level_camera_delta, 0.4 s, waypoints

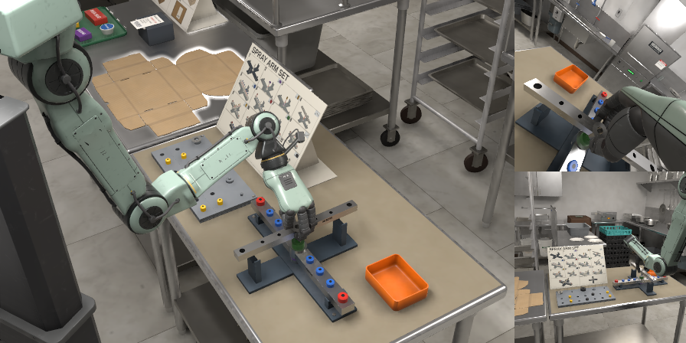R 50 1143 1220, 0 100 -1, 48 -1 -88, 26, tips 19 32 148, 31 77 150, 8 77 150, -13 51 67. Base. Camera 1265, -3 62 78, 100 4 0

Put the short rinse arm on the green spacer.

R500510501501499500485t502525492i498487496m500487495r500500500 B500500500
